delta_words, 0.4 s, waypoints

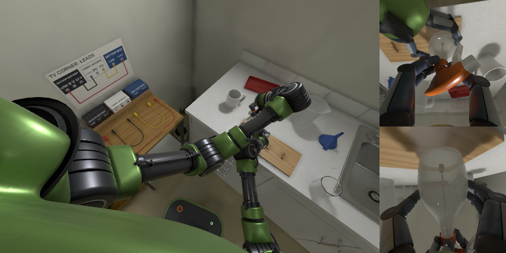R 323 693 413, 17 50 85, -98 0 20, 80, tips 0 -48 145, 12 50 147, -12 48 147. L 316 602 416, 12 99 9, -60 0 80, 17, tips 0 17 144, 12 -14 145, -12 -20 146. Base. Camera 773, 0 85 52, 100 0 0

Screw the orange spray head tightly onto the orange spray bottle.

R right 2 up 2 ccw 22 close 15t500519498i500482499m500484499 L right 1 up 1 away 3 cw 27 close 15t500472486i500516493m500531484 B500500500
